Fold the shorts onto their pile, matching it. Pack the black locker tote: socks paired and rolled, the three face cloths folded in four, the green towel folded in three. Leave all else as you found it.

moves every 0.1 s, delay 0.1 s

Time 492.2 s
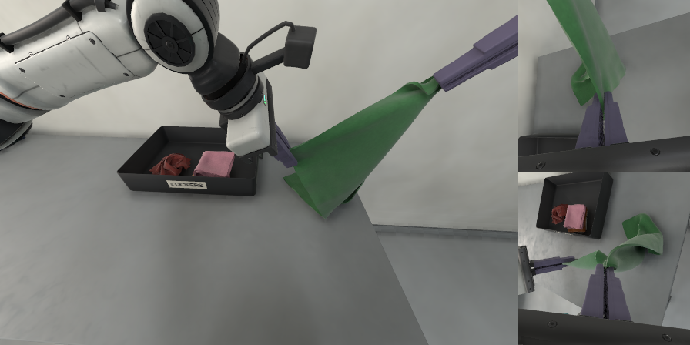C543 R568521323445580525583556503003e626518254 L515555321546582533504535407004e412519301 E506543

R506499508504501499500 L492475512507497508500e509475496
R505499508504501499500 L493476512507497507500e509476495
R505498508504501499500 L493477512506497507500
R505498508504501499500 L494477512506497507500
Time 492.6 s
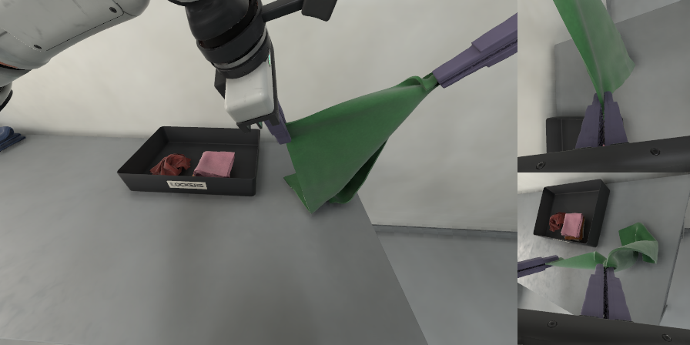C543 R570521327447579531584554505003e626518254 L511545327535583543503545411004e417510299 E506543

R505499508504502499500 L496477511507497506500
R505499508504502499500 L497478511507497505500
R505498508504501499500 L497479511506497505500
R505498507503501499500 L497480510506497505500
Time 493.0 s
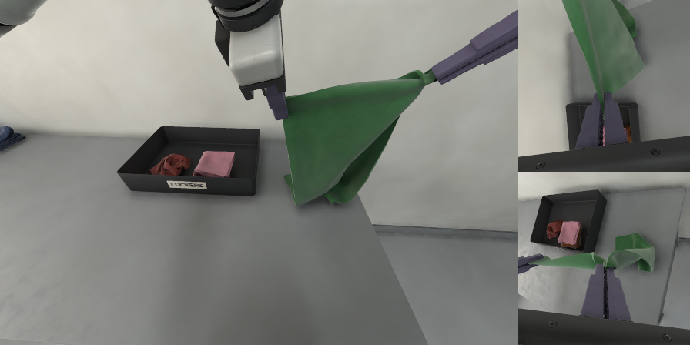C543 R572521330448578536584553506003e626519254 L510536331527582551502552415004e421504298 E506543

R505499507503502499500 L498481509506498505500
R505499506503502499500 L498483509505498505500
R505499505503501499500 L499484509504498504500
R505500505502501499500 L499486508504498503500
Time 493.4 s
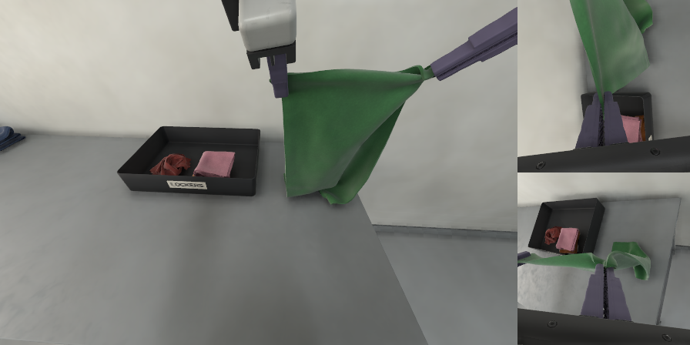C543 R573520333449576540585552507003e627519254 L509526335518579558500559420004e427497295 E506543

R505500505502501499500 L499487506504499503500
R504500504502501499500 L499490505504499503500
R504500503 L499492504
R504500502501502499500 L498494504502499501500
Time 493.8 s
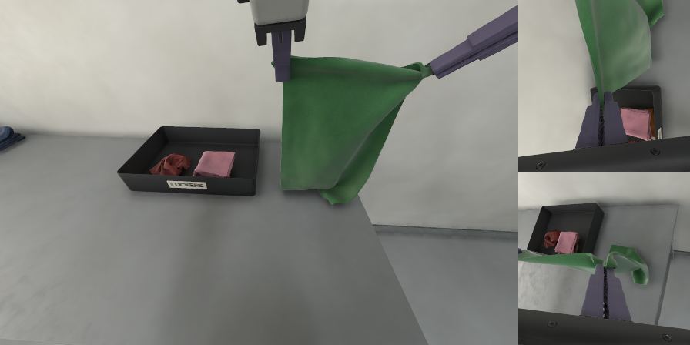C543 R574520335450575542585552509003e627519254 L510522338514577562499563422004e430495294 E506543

L498497503
hold
L498499501
hold
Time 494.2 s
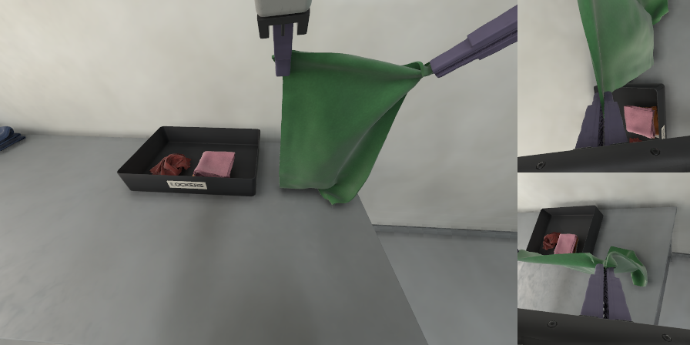C543 R574520335450575544585552508003e627519253 L510520339513576564499564423004e431494294 E506543

hold
hold
hold
hold
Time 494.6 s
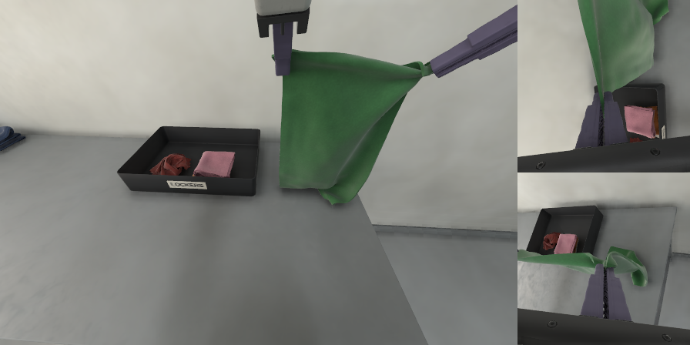C543 R574520335450575544585552508003e627519253 L510520339513576564499564423004e431494294 E506543

hold
hold
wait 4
R503499502 L499499502501499500500
R503497503501501499500 L499497504
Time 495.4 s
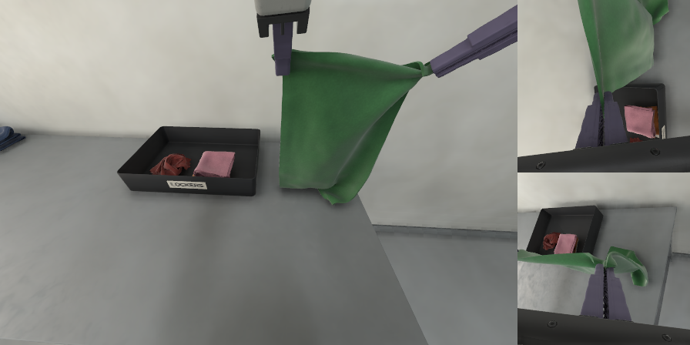C543 R574519335450575544585552508003e627519254 L510520339513576564499564424004e431494294 E506543

R502495505502501499500 L499495506502500500500
R502493508503501499500 L500493508504500500500
R501491510503502499500 L500491510505500499500e499496496
R501490511504502499500e497493501 L501489511505500499500
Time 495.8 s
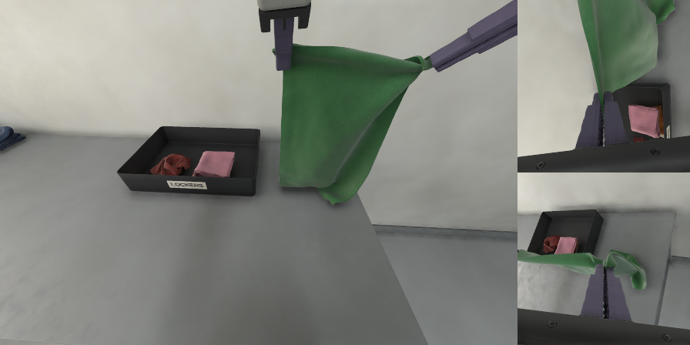C543 R574517338451574546585551509003e625518255 L510517341512573567499568426004e431493293 E506543

R501489511504502499500 L500488511505499499500
R501489510504502500500 L501489511505499499500
R500490510504501500500 L501490510504500500500
R500491509504501499500 L501491509504500500500
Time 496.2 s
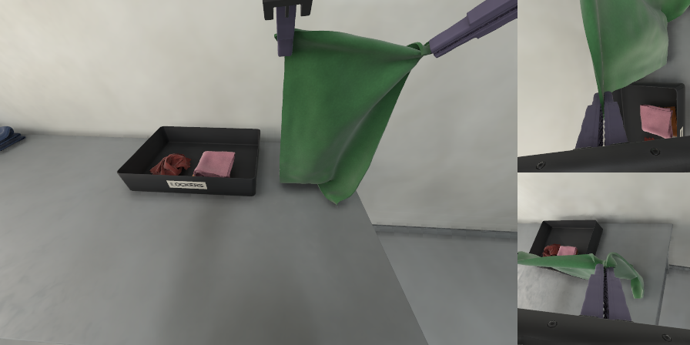C543 R574512343452571551586550510003e624515257 L511512346512568572500572431004e432492292 E506543

R500494506 L501494507
R500496504501501500500 L501496504502500499500
L500498502
R501499501501500500500
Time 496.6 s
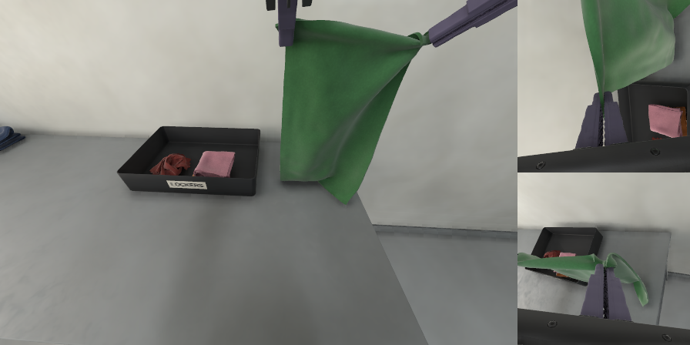C543 R574510345453570554586550511003e623515257 L511510348512566574500575433004e433491292 E506543

hold
L500500500501500500500
hold
hold
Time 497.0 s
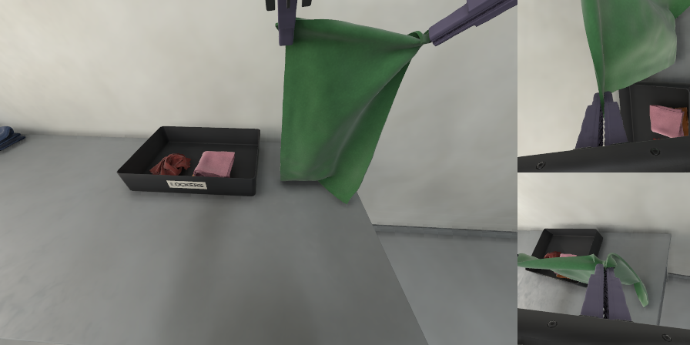C543 R574510346453569554586550511003e623515257 L511510349513565575500575434004e433492292 E506543

hold
hold
R500497500e500496500 L500496500e499497500
R500490500e500489500 L500489500e499490500
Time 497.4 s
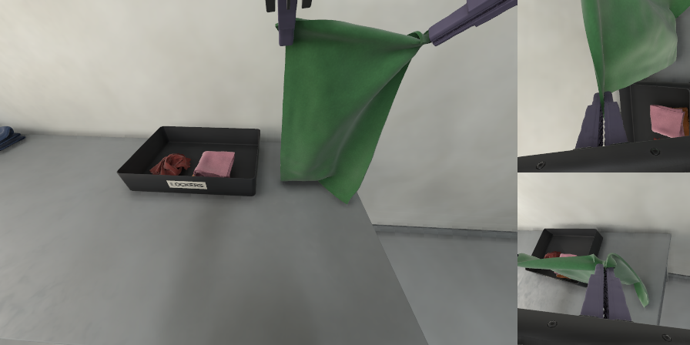C543 R574510346453569554586550511003e623514257 L511510349513565575500575434004e433491292 E506543

R500482499e500482500 L500482500e499482500
R500476499e499477501 L500477499e500478499
R501473500e497475502 L500473499e501477498
R501476500e498477501 L499476500e500479499
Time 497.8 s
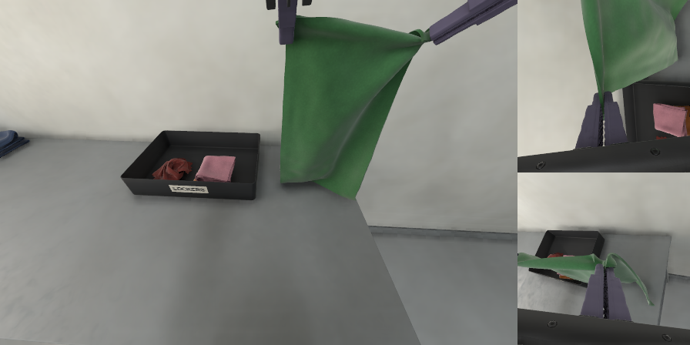C543 R574508345453569554586550511003e622513258 L511509349513565575500575434004e433490291 E506543

R500480500e500480500 L499479500e499480500
R500481500e500480500 L500481500e499481501
R501481500e500480500 L500481500e499481500
R501482500e500481500 L500482500e499481500
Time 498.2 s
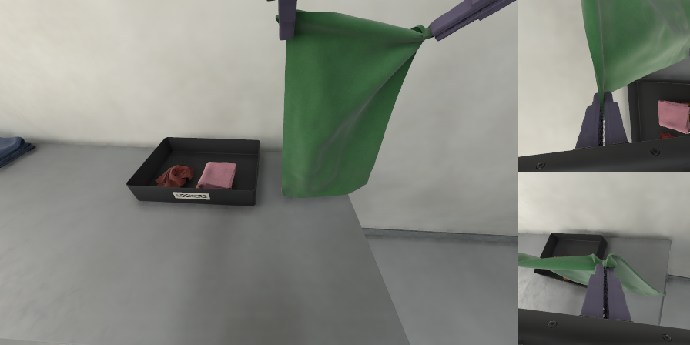C543 R574508345453570554586550511003e622512258 L511508349513565575500575434004e433490292 E506543

R501485500e502483499 L500485500e498482501
R500491500e503488498 L500491500e497487502
hold
hold
